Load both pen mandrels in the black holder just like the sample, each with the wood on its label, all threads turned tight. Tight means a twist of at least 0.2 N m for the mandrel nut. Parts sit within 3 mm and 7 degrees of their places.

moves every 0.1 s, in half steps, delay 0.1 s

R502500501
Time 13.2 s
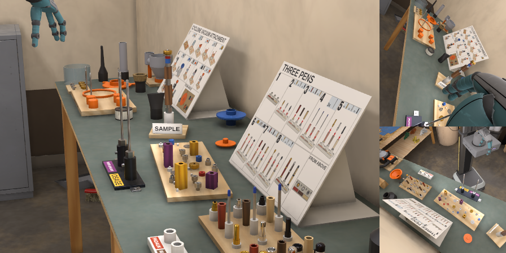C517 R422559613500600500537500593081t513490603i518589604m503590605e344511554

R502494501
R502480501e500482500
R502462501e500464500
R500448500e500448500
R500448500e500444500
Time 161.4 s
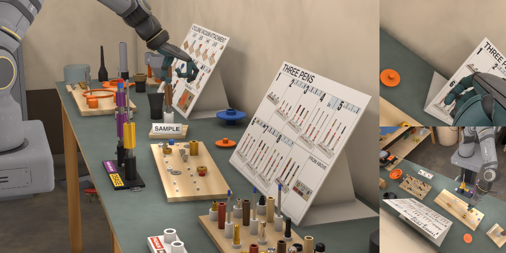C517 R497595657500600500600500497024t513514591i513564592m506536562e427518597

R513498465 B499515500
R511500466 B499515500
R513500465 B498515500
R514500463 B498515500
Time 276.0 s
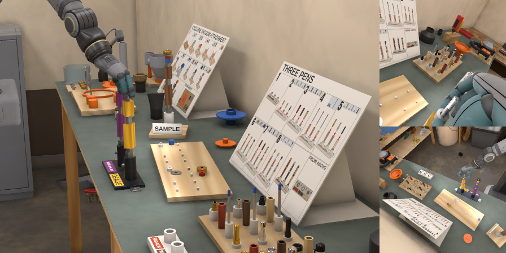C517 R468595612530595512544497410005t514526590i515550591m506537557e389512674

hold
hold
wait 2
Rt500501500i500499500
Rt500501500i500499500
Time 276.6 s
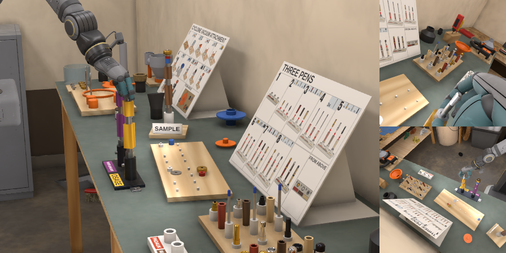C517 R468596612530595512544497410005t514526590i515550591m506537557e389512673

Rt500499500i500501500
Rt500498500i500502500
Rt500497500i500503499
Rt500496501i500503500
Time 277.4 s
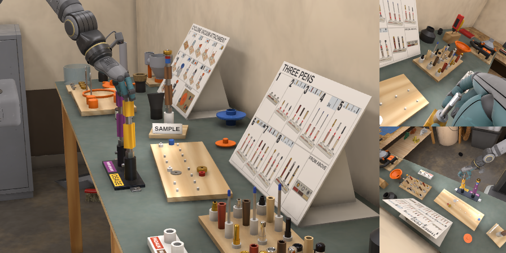C517 R468595612530595512544497410015t514519591i514558591m506537560e389512673

hold
Rm500500501
R502484501
R502456501
R502424504
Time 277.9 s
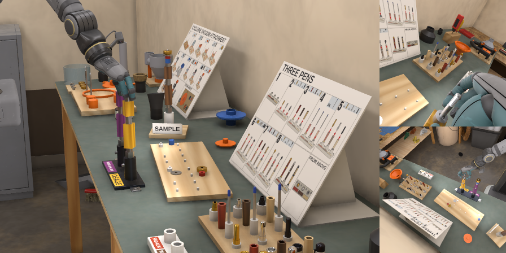C517 R468594612530595512544497410016t514519591i514559591m506537562e389512673

R505396511
R511398537500502500500
R523424575502506501500
R532462611502508501500
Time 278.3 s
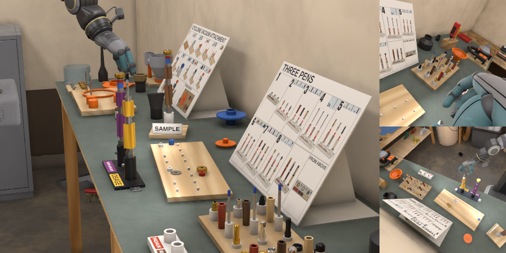C517 R469579615531594512544497410016t514519591i514559591m506537562e385509678

R538492630500510503500
R538520633500510503500
R537544627500510503500
R534570615502510501500
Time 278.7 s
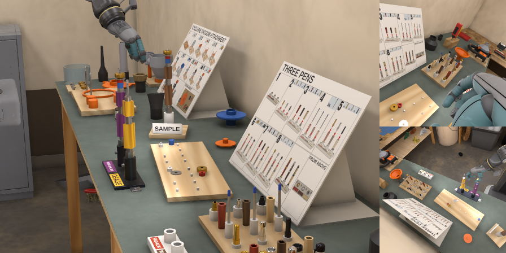C517 R475579639530595510538498408016t514519591i514559591m506537562e384510693

R530592600502510501500
R526608587502510501500
R523616578500510503500
R521622571500512503500
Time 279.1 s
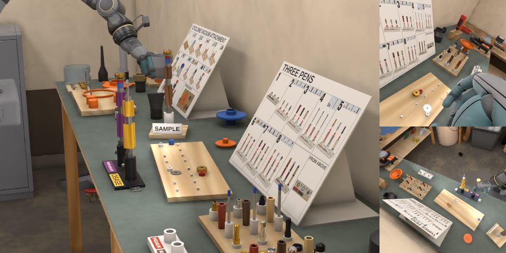C517 R480595654530595509533499405016t514519591i514559591m506537562e392518706

R520624568500512503500
R519624567500510500500
R520624568500510500500
R518618564502510501500
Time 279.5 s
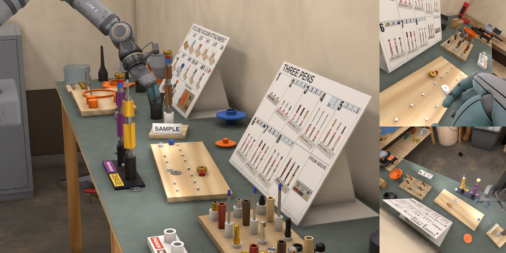C517 R483613664529595508527499404016t514519591i514559591m506537562e397528714

R517608559502508501500
R513590548502508501500
R511570537
R507548525500504500500
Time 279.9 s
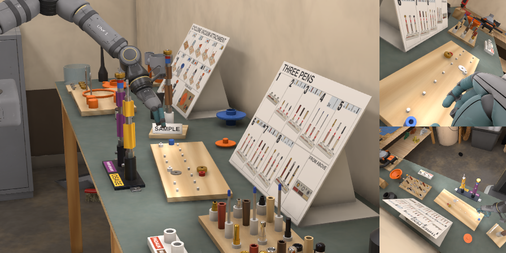C517 R485632675529596506522500402016t514519591i514559591m506537562e403546722

hold
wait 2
R500500500
hold
R503500500
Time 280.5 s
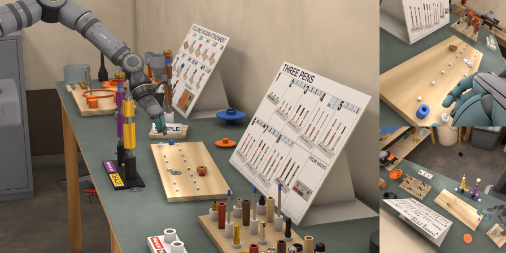C517 R486635676529595506521500402016t514519591i514559591m506537562e403549723

R515506496
R529514491
R533528489
R529534491
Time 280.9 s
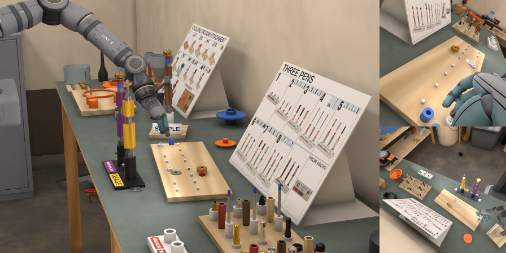C517 R489637676529596506521500402016t514519591i514559591m506537562e404550722

R516534494
R510528497
hold
R501508498
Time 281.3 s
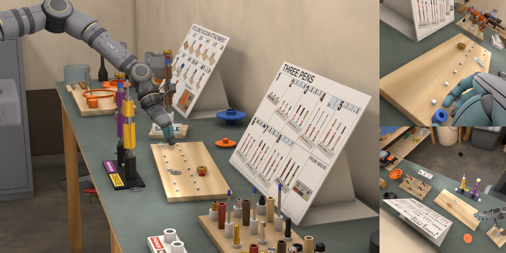C517 R492642675529596506521500402016t514519591i514559591m506537562e407556719

hold
Rt500503500i500497500
Rt500505500i500495500
hold
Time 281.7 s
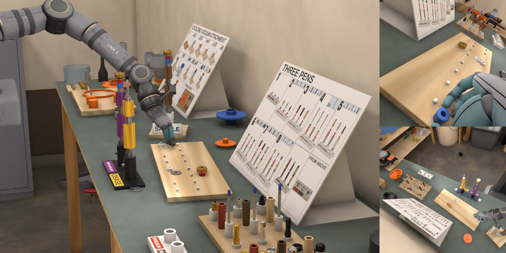C517 R492643675529595506521500402013t514521591i514557591m506537562e408557719

Ri500495500
Rt500502499i500495500
Ri500495500
Rt500502500i500495500
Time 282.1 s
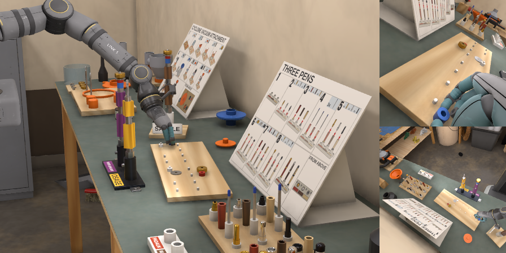C517 R492643675529595506521500402007t514525590i515552592m506537562e408557719

Ri500499500
Rt500501500i500499499m500500499
Rt500501499m500500498
Rt501502499i501497499m500500497
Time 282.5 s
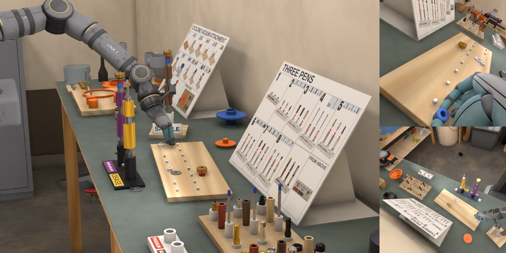C517 R492643675529595506521500402006t514525591i515550592m506537561e408557719

hold
Rm500500498
Rt500503499i500497499m500500498
hold
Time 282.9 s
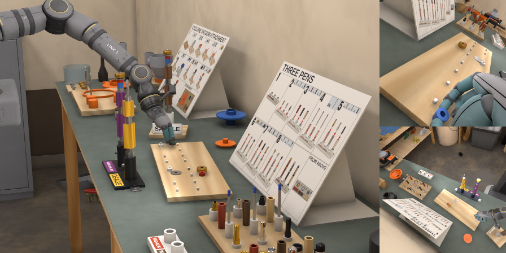C517 R492643675529595506521500402005t515525590i516549592m506537558e408557719

hold
hold
R500472500
R500442500
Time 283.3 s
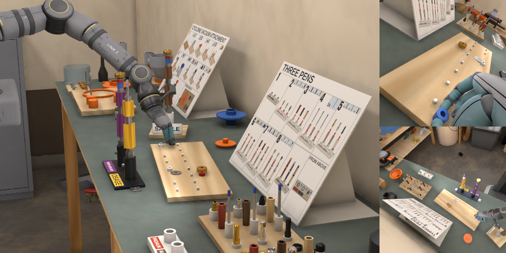C517 R492642675529595506521500402005t515525590i515549592m506537558e408556719

R501402498
R497382493
R489376470500498500500
R479380446500494500500
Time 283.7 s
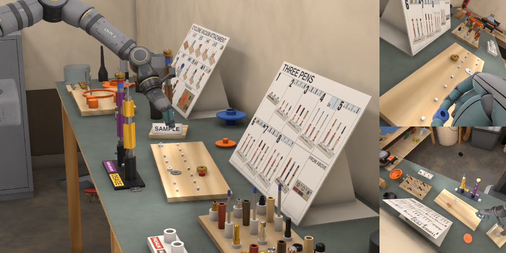C517 R492627674529595506521500402005t515525590i515549592m506537558e405548719

R469394419499490502500
R462404402499488502500
R459412395499488502500
R459414392498488499500
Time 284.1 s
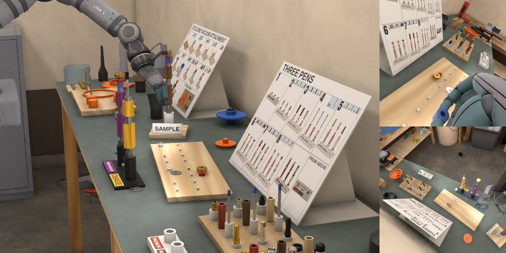C517 R487610662529595507527499404005t515525590i515549592m506537558e401532714

R459414392498488499500
R457414391498486499500
R455416390499486502500
R455420387499486502500
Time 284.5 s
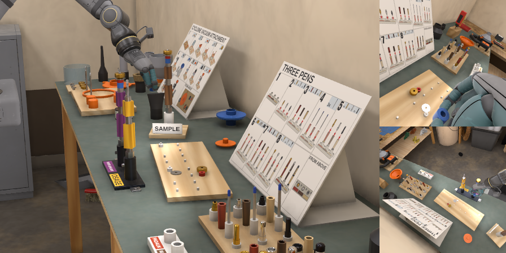C517 R480596644529595509534499406005t515525590i515549592m506537558e395519701

R454430384499488502500
R454440382498488499500
R456456386498488499500
R461468396498490499500
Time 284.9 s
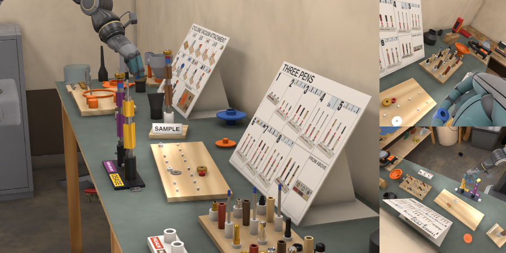C517 R472584625528596510541498409005t515525590i515549592m506537558e388511687

R467480415498492499500
R475490435498494499500
R486496461
hold
